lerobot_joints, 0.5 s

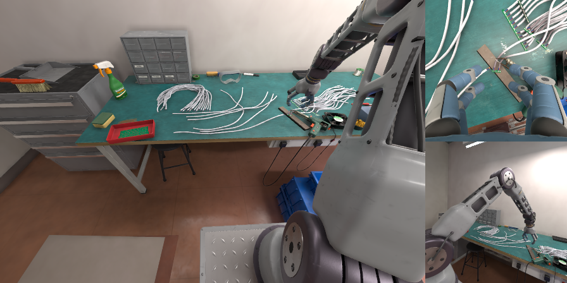R joints 25 38 90 4 33 80, 950 -285 852, 31 -11 -94, -31 -95 0, 48, tips 18 -32 147, 18 31 147, -18 31 147, -18 -31 146. Torso joints 303. Base. Camera 321 186 1272, 66 -3 -75, -5 -100 0
{"j1.pos": 24.8, "j2.pos": 38.5, "j3.pos": 89.7, "j4.pos": 3.7, "j5.pos": 32.7, "j6.pos": 80.4, "grip.pos": 38, "thumb_x.pos": 18.4, "thumb_y.pos": -32.2, "thumb_z.pos": 146.9, "index_x.pos": 18.4, "index_y.pos": 31.5, "index_z.pos": 146.6, "middle_x.pos": -18.4, "middle_y.pos": 31.4, "middle_z.pos": 147.1, "ring_x.pos": -18.4, "ring_y.pos": -31.1, "ring_z.pos": 146.4, "t1.pos": 302.8, "forward.pos": 0.0, "left.pos": 0.0, "turn_left.pos": 0.0}

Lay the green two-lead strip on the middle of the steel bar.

{"j1.pos": 24.8, "j2.pos": 37.5, "j3.pos": 88.8, "j4.pos": 3.6, "j5.pos": 36.0, "j6.pos": 80.6, "grip.pos": 40, "thumb_x.pos": 18.4, "thumb_y.pos": -33.3, "thumb_z.pos": 146.9, "index_x.pos": 18.4, "index_y.pos": 33.0, "index_z.pos": 146.5, "middle_x.pos": -18.4, "middle_y.pos": 33.0, "middle_z.pos": 147.0, "ring_x.pos": -18.4, "ring_y.pos": -32.6, "ring_z.pos": 146.4, "t1.pos": 302.7, "forward.pos": 0.0, "left.pos": -0.1, "turn_left.pos": 0.0}
